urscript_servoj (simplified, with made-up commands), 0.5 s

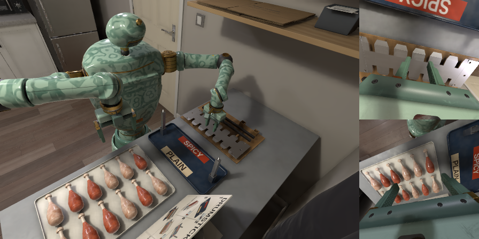R joints 138 44 -103 120 -96 108 -141, 406 -170 237, 0 0 -100, 0 100 0, 110. L joints 109 62 -101 116 -121 101 -62, 458 289 75, 0 0 -100, -99 -10 0, 44. Torso joints 243. Base. Camera 905 -268 754, -58 44 -68, 56 82 6
right: servoj([2.4041, 0.7693, -1.7916, 2.0990, -1.6782, 1.8819, -2.4695])
right: rq_move(0)
left: servoj([1.8946, 1.0817, -1.7666, 2.0278, -2.1055, 1.7614, -1.0739])
left: rq_move(154)
set_torso([0.243])
set_base([0.000, 0.000, 0.0000])

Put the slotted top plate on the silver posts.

left: servoj([1.8770, 1.0824, -1.7722, 2.0196, -2.1184, 1.7414, -1.0707])
